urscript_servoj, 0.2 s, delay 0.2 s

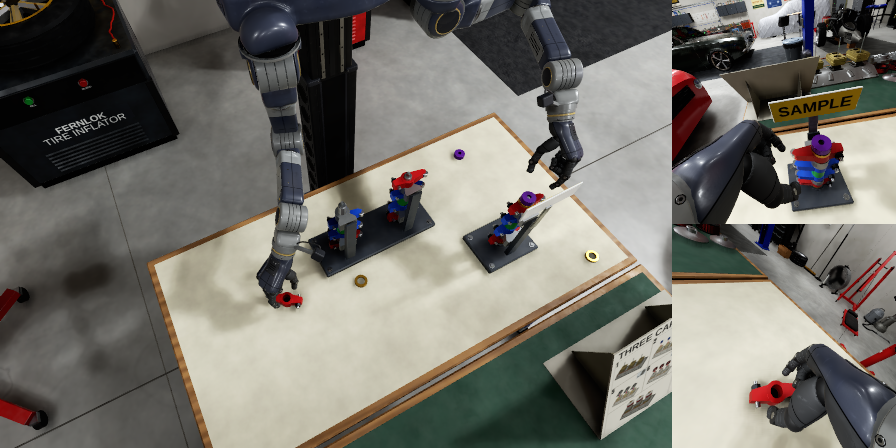R joints 13 -5 7 103 -21 -67 52, 406 -380 42, 15 7 -99, 41 -91 0, 33, tips 15 14 124, 15 79 126, 6 44 74, -10 40 66, -21 39 60. L joints 86 81 -95 106 76 -43 45, 492 304 245, 11 -43 -89, -97 -23 -1, 32, tips 15 -14 124, 15 -79 125, 6 -43 74, -10 -40 66, -21 -39 60. Torso joints 638. Base. Camera 819 -413 1094, -45 21 -87, 45 89 -2
servoj([0.2252, -0.0853, 0.1277, 1.8000, -0.3623, -1.1607, 0.9069]) # right
rq_move(168) # right
set_thumb([0.015, 0.014, 0.124]) # right
set_index([0.015, 0.079, 0.126]) # right
set_middle([0.006, 0.044, 0.074]) # right
set_ring([-0.010, 0.040, 0.066]) # right
set_little([-0.021, 0.039, 0.060]) # right
servoj([1.4954, 1.4133, -1.6649, 1.8557, 1.3215, -0.7476, 0.7894]) # left
rq_move(169) # left
set_thumb([0.015, -0.014, 0.124]) # left
set_index([0.015, -0.079, 0.125]) # left
set_middle([0.006, -0.043, 0.074]) # left
set_ring([-0.010, -0.040, 0.066]) # left
set_little([-0.021, -0.039, 0.060]) # left
set_torso([0.638])
set_base([0.000, 0.000, 0.0000])

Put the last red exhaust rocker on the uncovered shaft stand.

servoj([0.2262, -0.0898, 0.1291, 1.8041, -0.3598, -1.1528, 0.9075]) # right
set_little([-0.022, 0.039, 0.059]) # right
servoj([1.3450, 1.3491, -1.6733, 1.5517, 1.0983, -0.7125, 1.0455]) # left
rq_move(170) # left
set_ring([-0.010, -0.041, 0.065]) # left
set_base([0.000, 0.000, -0.0001])
